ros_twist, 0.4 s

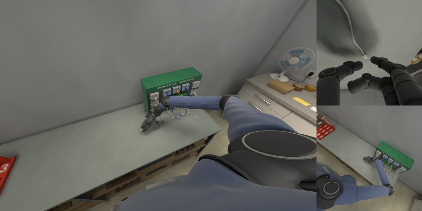R 664 -106 54, 2 67 -74, -84 41 35, 0, tips 0 -28 170, 15 12 178, -15 -25 119. Base. Head -24 47. Camera 130 -40 925, 62 -27 -73, -40 -92 0

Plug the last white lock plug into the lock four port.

twist: {linear: {x: 0.000, y: 0.011, z: -0.057}, angular: {x: 0.00, y: 0.00, z: 0.02}}
gripper: {position: 0.000}
thumb: {thumb_x: 0.000, thumb_y: 0.000, thumb_z: 0.000}
index: {index_x: 0.000, index_y: 0.000, index_z: 0.000}
middle: {middle_x: 0.000, middle_y: 0.000, middle_z: 0.000}
cmd_vel: {linear: {x: 0.000, y: 0.000}, angular: {z: 0.000}}
head: {pan: 0.00, tilt: 0.00}
